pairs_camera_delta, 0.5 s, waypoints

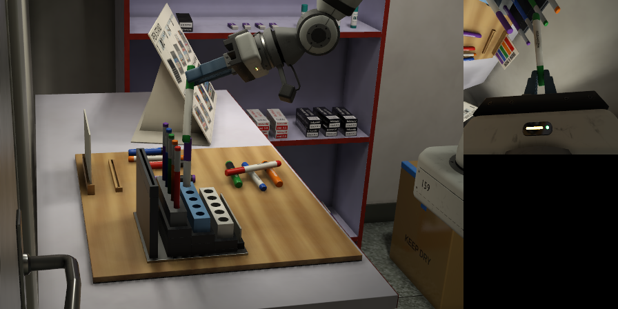R -63 -134 1305, -93 32 17, -23 -16 -96, 13. Base. Camera 630, 4 -93 -36

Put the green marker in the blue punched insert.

position x=+6 y=+54 z=-26 rotation rx=+24.7 ry=-21.5 rz=-1.1 grip=-13 | base forward=+0 left=+0 turn_left=+0.0
